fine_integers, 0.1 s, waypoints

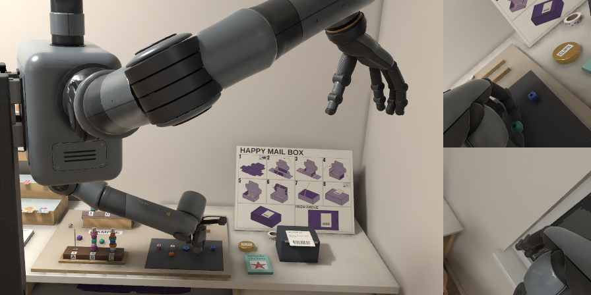R 499 -346 606, 0 0 -100, 100 0 0, 96, tips 17 -13 122, 29 106 123, 6 107 125, -18 107 121. L 448 249 29, 1 0 -100, -42 -91 0, 3, tips 17 -31 107, 25 -58 108, 6 -44 72, -13 -40 64. Base. Camera -92 -1062 782, 40 87 -28, 91 -40 5
49854,-34608,60633,-22199,-22209,10,9600,1683,-1272,12193,2906,10597,12349,560,10700,12461,-1797,10679,12108,44792,24914,2866,30670,-6733,215,303,1736,-3109,10679,2493,-5756,10782,560,-4368,7206,-1319,-4048,6360,0,0,0

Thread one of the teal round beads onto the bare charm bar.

49837,-34567,60638,-22205,-22209,4,9600,1682,-1267,12195,2905,10594,12350,560,10697,12462,-1797,10677,12109,41798,25885,6061,30706,-6763,220,67,1827,-3672,10496,2496,-5289,10594,560,-4370,6973,-1317,-4050,6154,-19,2,-2
